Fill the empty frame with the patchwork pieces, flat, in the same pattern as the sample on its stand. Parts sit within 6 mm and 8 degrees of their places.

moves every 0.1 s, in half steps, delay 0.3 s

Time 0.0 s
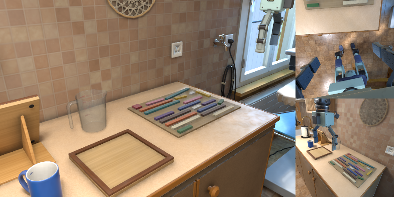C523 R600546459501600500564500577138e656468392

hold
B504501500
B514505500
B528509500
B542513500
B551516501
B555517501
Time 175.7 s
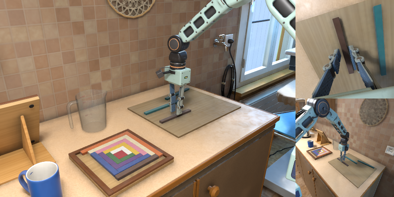C523 R530618495500600499437501578027e585496451

hold
hold
R501500499
hold
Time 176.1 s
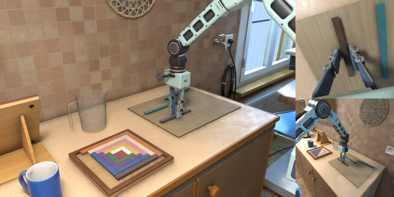C523 R530622495500600499437501578027e584497452

R500500500500500500487
hold
hold
hold
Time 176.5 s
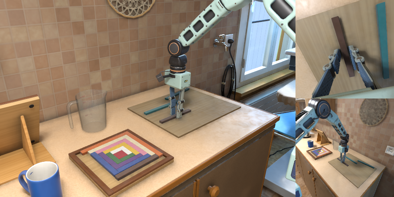C523 R530622495500600499437501578027e584497452

R500498500
R499482499
R496462496500502500495
R483450478500512500500
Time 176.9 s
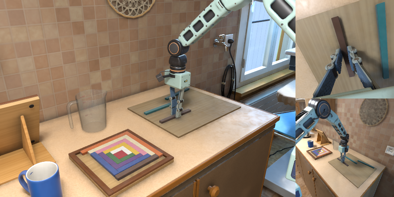C523 R530622495500600499437501578018e584497452

R466450456500522500500
R451462439500530500500
R446474430499534499500
R442486426499536499500
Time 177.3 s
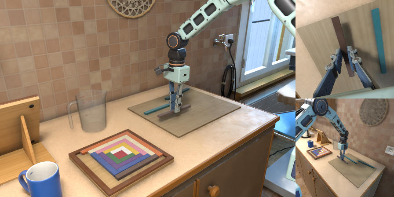C523 R527613492500600499442500582017e585494449

R440494424500538500500
R442500426500538500500
R442500426500538500500
R443500427500536500500
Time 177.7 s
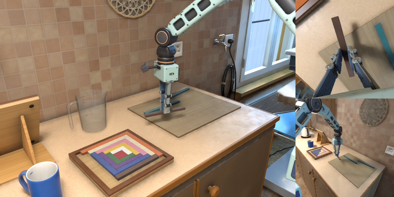C523 R515608477500600499465501594017e579491440

R440500424499536501500
R442500426499538501500
R440500427500538500500
R443500427500536500500
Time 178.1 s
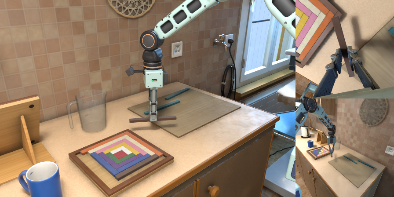C523 R503608461501600500493500600017e572492431

R442500426500536500500e463520450
R442500426501536501500
R440500424501538501500
R443502427499538501500
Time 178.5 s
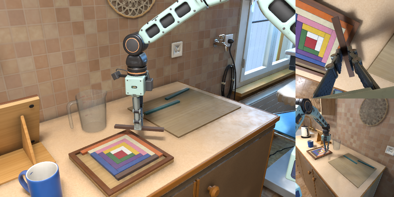C523 R490608445501600500521500598017e564495422

R443504427499536501500
R442510426500536500500
R442516426501536501500
R450522435500532503500
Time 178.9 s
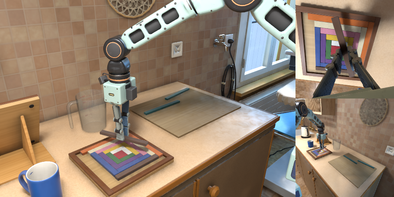C523 R477609429501600500548500588017e556501412

R456524445500528503500
R466522458499522501500
R475516469499516501500
R488508484
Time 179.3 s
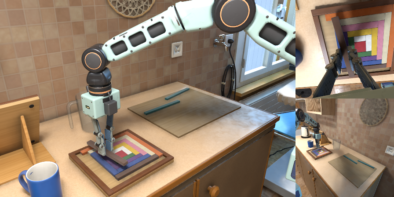C523 R466612414500600501569499573017e548511403

R499502496500502500500
hold
R499500501
hold
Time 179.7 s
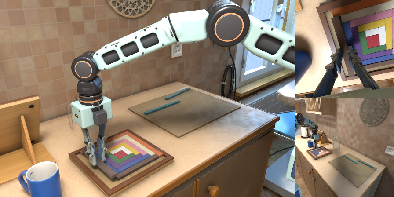C523 R461615408500600500575500566017e544518399

R500500500
hold
R500508500
R499516499
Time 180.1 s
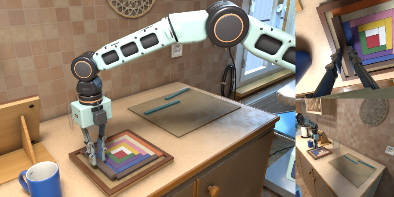C523 R461615408500600500576500565017e544519399

R500518500
R501512501
R501508504
R500504508
hold
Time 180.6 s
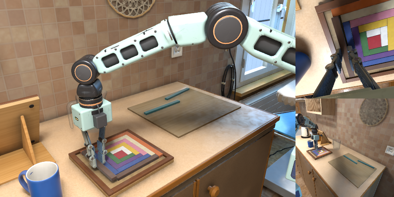C523 R461618408500600500576499565017e544520399

hold
R500500503503502500510
R500500503503502500509
R500500503500500500500
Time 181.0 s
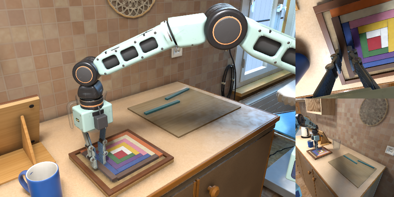C523 R461619409500600500575500566017e544520400

hold
R500492503
R503474506500498500500
R513460523500492500500
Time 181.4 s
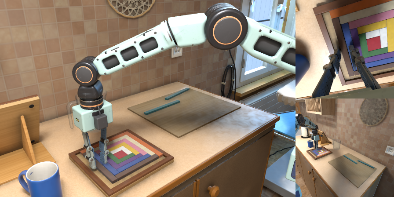C523 R461619409500600501576499565027e544520400

R528462550500484500500
R538470576501476501500
R546480590503472500500
R551490596501470499500
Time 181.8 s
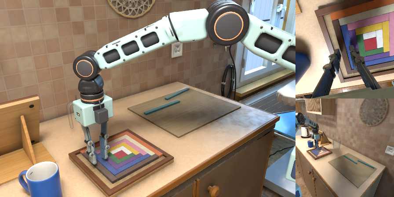C523 R462614412500600501574499567027e545517401

R550498598501468499500
R551500602503468500500
R552498601503468500500
R554500602503468500500
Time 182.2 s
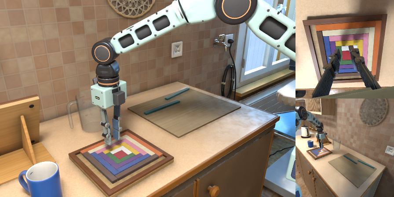C523 R472609430499600502559499581027e552507410

R552500601501468499500
R550500598501468499500
R550500601503468500500
R552500601504468499500
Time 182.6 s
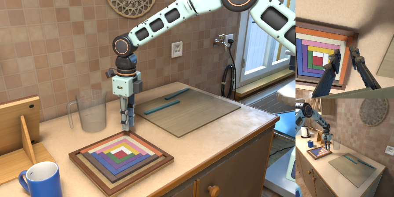C523 R483609452498600503538498593027e559501421

R552500601504468499500
R552500601501468499500
R551500599501470499500
R551500599504470499500
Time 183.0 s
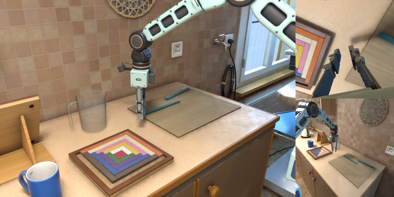C523 R494609473498600504514496599027e565500433

R550500598504468499500
R551500599504468499500
R554500602503468500500
R552500601503468500500
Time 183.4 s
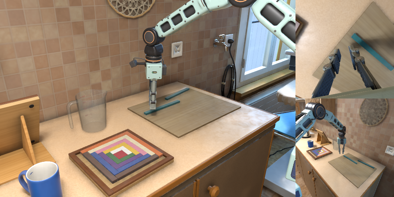C523 R506609495497600505490495599027e571501444

R551500599504468499500
R552500601504468499500
R552502601504468499500
R552506601504468499500
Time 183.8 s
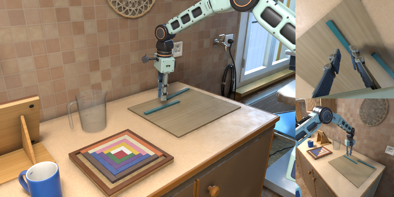C523 R517609517496600506466494594027e578506456

R550512598504470499500
R546518590504472499500
R542524580504474499500
R533526564503480500500
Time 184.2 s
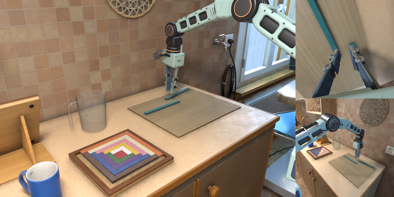C523 R529610539496600507444492583027e584516467

R522522545503486500500
R513514529501490499500
R505506512501496499500
hold
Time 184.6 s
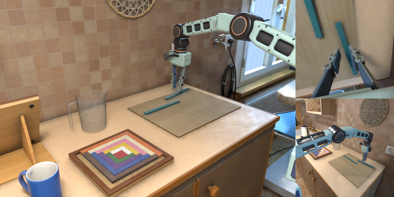C523 R538615556495600507430491571027e587533476

hold
hold
R500510503
R500518503503500500500
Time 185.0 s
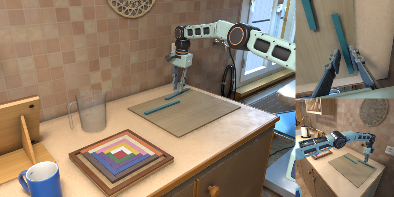C523 R540617560495600508427491567027e586540478

R499522501
R500520500
R500516500
R500510500
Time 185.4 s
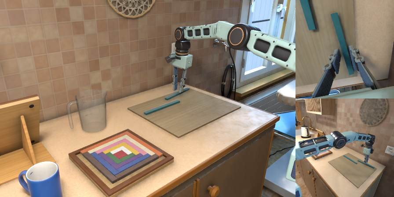C523 R540619560495599509427490567027e586539478

hold
R500500500
hold
hold
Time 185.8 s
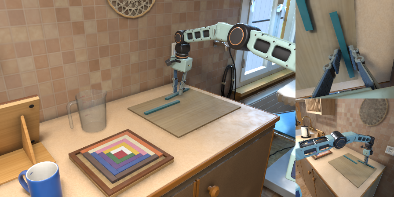C523 R540622560495599509427490567027e586540478

R500500500500502500487
hold
hold
hold
R500496500
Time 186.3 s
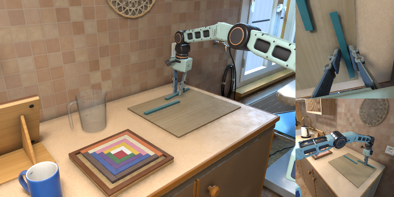C523 R540622560495599509427490568024e586540478

R499480499500500500495
R497462494
R493448474
R487444450
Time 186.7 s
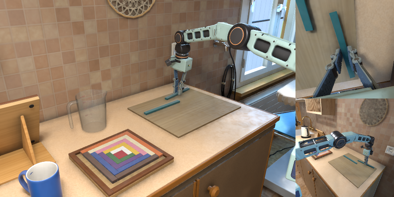C523 R540621560495599509427490568018e586540478

R479450425
R474466405497502500500
R472484396
R470494395496502501500
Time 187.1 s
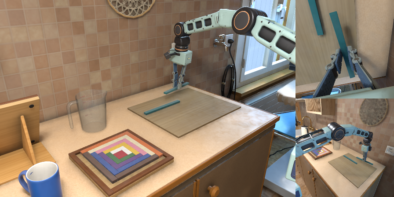C523 R537610553495599510427489568018e588526474

R471500392
R469500391497502500500
R471500392
R469500393497502500500
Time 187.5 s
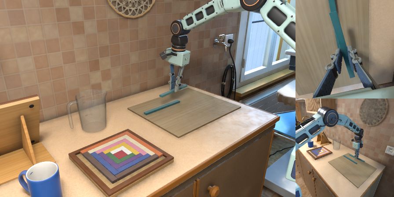C523 R531607530494599509429490569018e588506463

R470500395
R470500395499502501500
R469500393499502501500
R469500393497502500500
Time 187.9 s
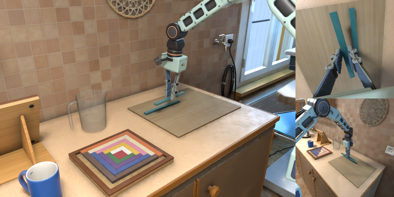C523 R524607507494599509430490570018e587495452

R469500393497502500500
R469500393497504500500
R470500395
R469500393499502501500
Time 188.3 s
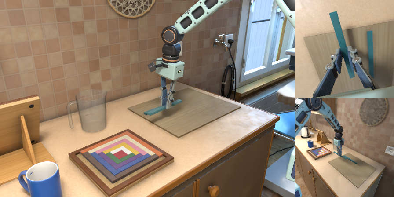C523 R518607483494599508431490571018e584489441

R469500393499502501500
R470500395
R471500392497502500500
R469500393
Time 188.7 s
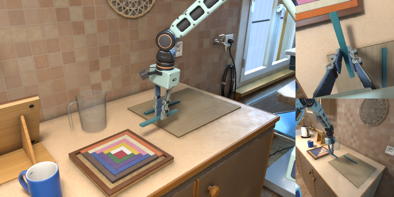C523 R511607461494599508432490573018e582485431

R471500392497502503500e481498452
R470502395
R469508393499502501500
R469516396
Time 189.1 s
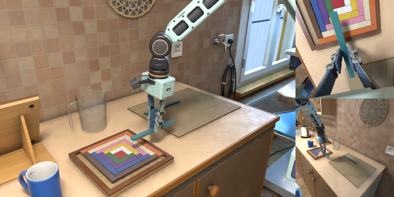C523 R505607437494600507433490574018e578483421

R473522406499502501500
R480524424
R483522442
R489518461497500500500
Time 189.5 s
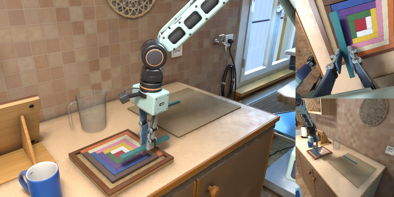C523 R498609415493600507435490575018e573485411

R495510480
hold
hold
hold
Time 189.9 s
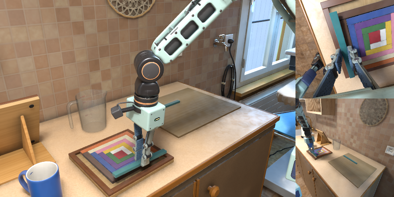C523 R495614404493600506435491576018e568488406

hold
R499508501501500501500
R499516501
R499516501
R500508503
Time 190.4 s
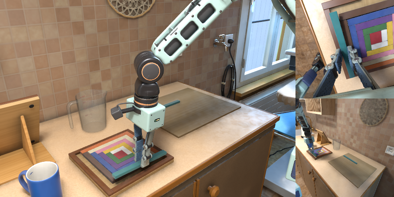C523 R495614403493600505435491576018e568488406

R500504503
R498502504
R497504503
R500508503500500500500
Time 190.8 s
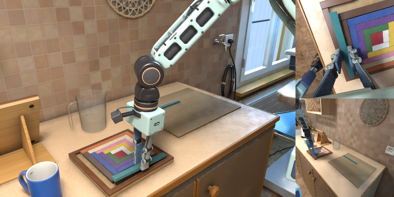C523 R495617404492600506435490575018e567489406

R503508503
R504506502500500500500
R503506500503500497500
R500508500506500495500
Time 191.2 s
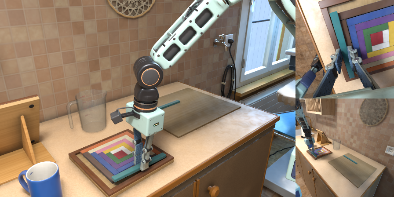C523 R495617404492600506435490576018e566490406

R499506499506500495500
hold
hold
R499500501499500499500
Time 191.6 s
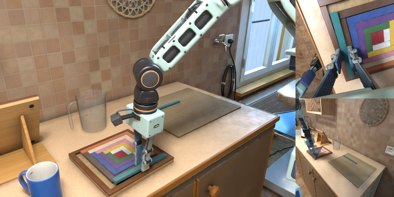C523 R495618404494599508435490576018e565490404

R500498500
R500498497500500497500
hold
R500500497
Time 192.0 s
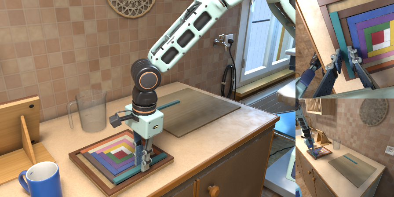C523 R495618404495599509435490575017e564491404

R500502500
R499502501
R496500504
R497500503
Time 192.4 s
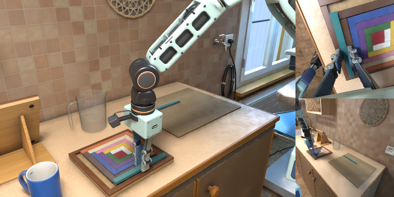C523 R495618404497600509435491575017e564491404

R501502501
R501504501
R501504501
R501504501
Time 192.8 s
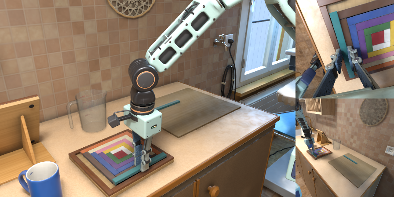C523 R495618404497600509435491576017e564492404

hold
hold
hold
R500500500499500501510
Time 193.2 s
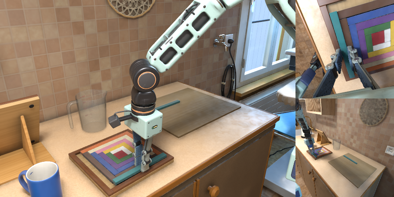C523 R495619404496600509435491575017e564491404

R500500500500500500509
R500500500500500500500
hold
R500498500
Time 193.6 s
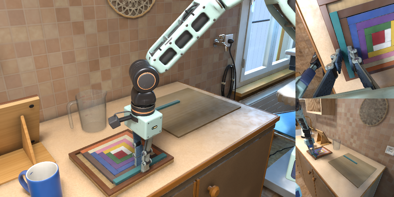C523 R495619404497600509435491575019e564491404

R501484504
R504466513
R509460540
R513466569497500500500
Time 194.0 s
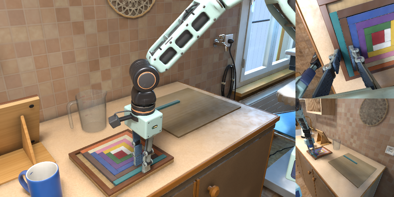C523 R495618404497600509435491575027e564491404

R518478592
R523486603497500497500
R525494609
R522498609497502500500
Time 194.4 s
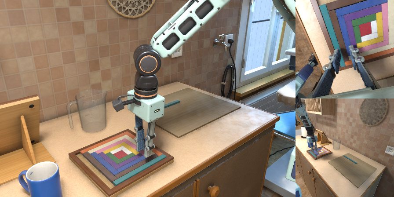C523 R497611415496600508435492576027e569487408

R524500610
R522500609499502499500
R522500606499500499500
R522502609499500499500
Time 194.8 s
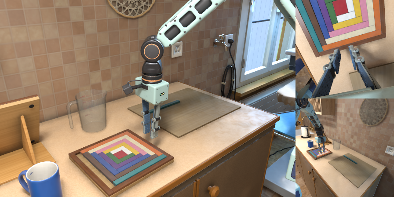C523 R502609439497600506436494576027e573487420

R525500612499502499500
R524500608499502499500
R524500608499500499500
R524500610497500500500
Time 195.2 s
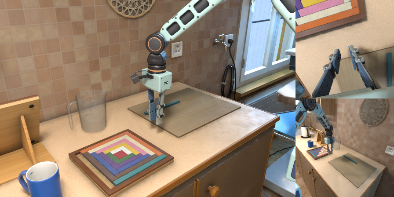C523 R507609463498600504436496577027e576489431

R524500610
R522502606499502499500
R522510606
R522518609500500500500
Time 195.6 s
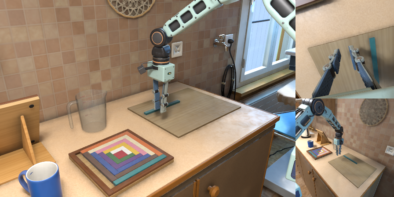C523 R513609486499600501436498577027e578495443

R520524592500500500500
R517526576500502500500
R511524557500500500500
R509520543500500500500
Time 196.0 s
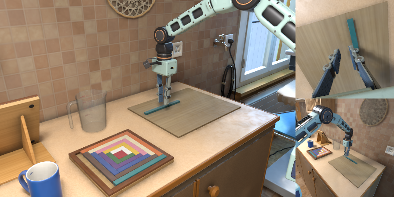C523 R518612510500600500437500577027e578505455

R503510521
hold
hold
hold
